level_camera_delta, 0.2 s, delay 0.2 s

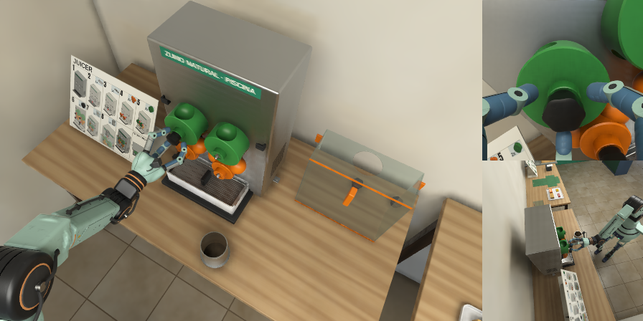R -189 784 567, 52 1 86, 33 92 -21, 56, tips 0 -36 146, 32 17 146, -31 20 146. Base. Camera 1095, 2 84 54, 100 -2 0

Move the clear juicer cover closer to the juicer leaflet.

R497501496500500500502t500499501i500502501m498499501 B500500500
